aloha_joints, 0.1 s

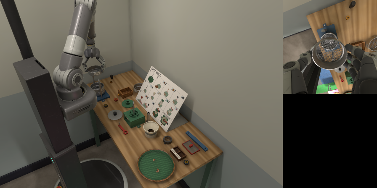R joints -20 32 34 113 -40 49 88, 391 364 1046, 0 0 -100, 86 -51 0, 104, tips 0 -65 176, 30 55 178, 0 62 178, -30 55 178. Torso joints 898. Camera -253 -948 1863, 52 61 -60, 76 -65 -1
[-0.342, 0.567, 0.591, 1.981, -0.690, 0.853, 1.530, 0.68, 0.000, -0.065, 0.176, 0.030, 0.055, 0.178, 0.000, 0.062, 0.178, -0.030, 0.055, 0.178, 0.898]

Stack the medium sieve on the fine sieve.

[-0.392, 0.664, 0.538, 1.985, -0.754, 0.744, 1.594, 0.58, 0.000, -0.054, 0.176, 0.030, 0.052, 0.178, 0.000, 0.047, 0.178, -0.030, 0.051, 0.178, 0.898]
